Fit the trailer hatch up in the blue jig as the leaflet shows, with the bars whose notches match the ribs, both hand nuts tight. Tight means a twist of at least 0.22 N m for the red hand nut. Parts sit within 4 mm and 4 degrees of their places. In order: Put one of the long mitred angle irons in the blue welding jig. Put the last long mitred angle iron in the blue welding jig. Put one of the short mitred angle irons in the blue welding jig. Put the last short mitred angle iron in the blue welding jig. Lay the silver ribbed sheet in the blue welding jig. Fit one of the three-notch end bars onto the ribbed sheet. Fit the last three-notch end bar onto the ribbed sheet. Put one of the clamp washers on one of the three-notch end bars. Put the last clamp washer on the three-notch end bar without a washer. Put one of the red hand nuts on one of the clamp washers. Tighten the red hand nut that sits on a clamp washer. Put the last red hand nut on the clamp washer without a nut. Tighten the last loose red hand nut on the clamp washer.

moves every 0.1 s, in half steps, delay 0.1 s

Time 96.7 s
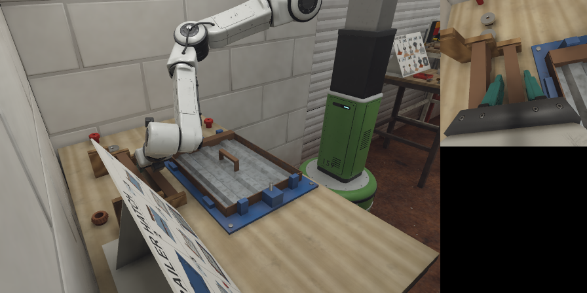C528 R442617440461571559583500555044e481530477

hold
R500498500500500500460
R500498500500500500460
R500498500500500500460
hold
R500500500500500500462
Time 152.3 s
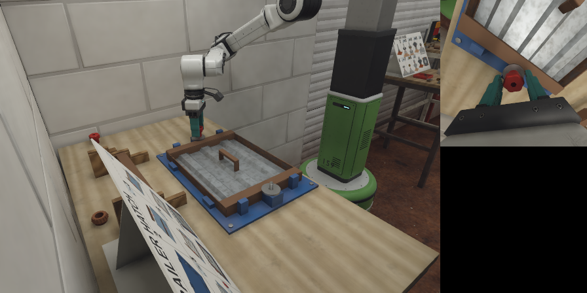C528 R479609481500600500503500400049e504545563

R500498500500392500500
R500498500500392500500e472440500
R500500500500392500500
R500500500500394500500
R500498500500394500500
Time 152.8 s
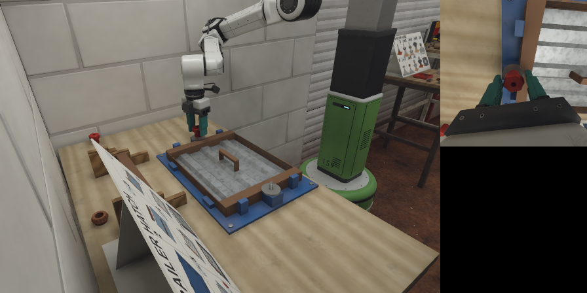C528 R479609481500600500586500449049e497530563

R500498500500392500500e475444488
R500500500500392500500
R500500500500392500500
R502498500500392500500
R500498500500392500500e479448479
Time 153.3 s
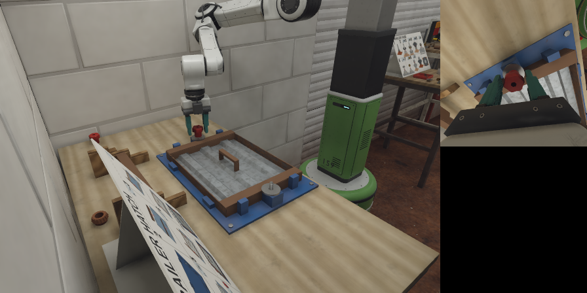C528 R479609481500600500584500554049e491517559

R500500502500394500500
R500500502500394500500
R500498500500392500500
R500498500502392500500
R500498500500392500500e484448467
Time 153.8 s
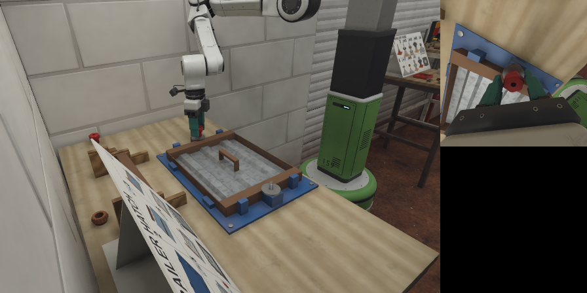C528 R479609481500600501509499600049e486503553

R500498498500392500500e489464477
R500500500500392500500e495482488
R500500500500392500500e502504504
R500498500500392500500
R502500500500394500500
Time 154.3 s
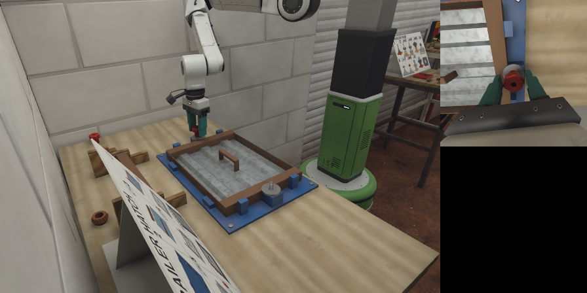C528 R479609481499600500421499561049e485498550

R500500500500400500500
R500500500500436500500
R500498500
hold
R500498500500500500460
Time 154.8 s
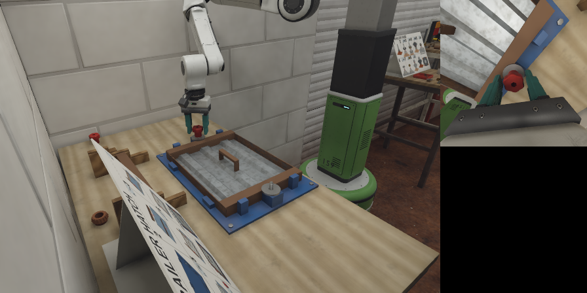C528 R479608481499600500401499517049e483492545

R500500500500500500460
R500500500500500500460
hold
R500498500500500500460
R500500500500500500464
R500500500500508500500
